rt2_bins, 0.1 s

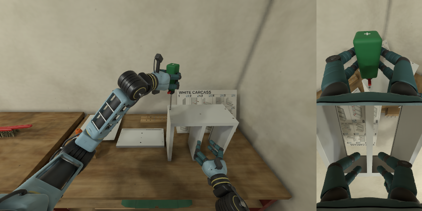R 528 -59 189, 94 35 2, -35 94 -1, 38, tips 19 -27 131, 19 27 131, -19 27 131, -19 -27 131. L 623 124 449, 92 -35 -16, -36 -93 -3, 34, tips 20 22 129, 19 -29 131, -19 -27 130, -19 24 130. Base. Head 18 33. Camera 132 27 630, 79 27 -55, 32 -95 0

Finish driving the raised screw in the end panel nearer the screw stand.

0 128 128 128 128 128 128 169 128 128 128 128 128 128 128 128 128 128 128 128 128 128 127 128 128 128 211 128 128 128 128 128 128 128 128 128 128 128 128 128 128 128 128 128
